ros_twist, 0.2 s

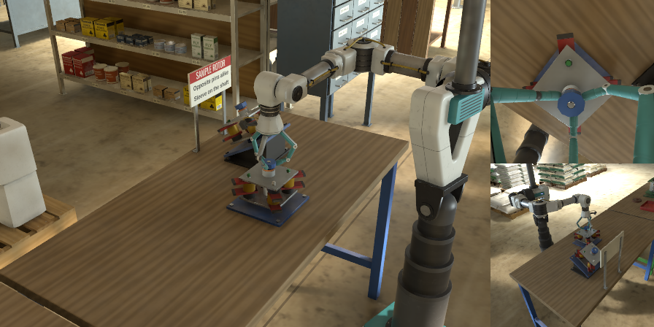R 467 235 120, 0 0 -100, 43 -90 0, 37, tips 0 -27 166, 21 13 166, -19 14 166. Base. Camera -650 1309 988, 66 -58 -48, -66 -75 -1

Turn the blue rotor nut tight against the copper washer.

twist: {linear: {x: 0.001, y: 0.000, z: 0.000}, angular: {x: 0.00, y: 0.00, z: -0.02}}
gripper: {position: 0.022}
thumb: {thumb_x: 0.000, thumb_y: 0.000, thumb_z: 0.000}
index: {index_x: 0.000, index_y: 0.000, index_z: 0.000}
middle: {middle_x: 0.000, middle_y: 0.000, middle_z: 0.000}
cmd_vel: {linear: {x: 0.000, y: 0.000}, angular: {z: 0.00}}
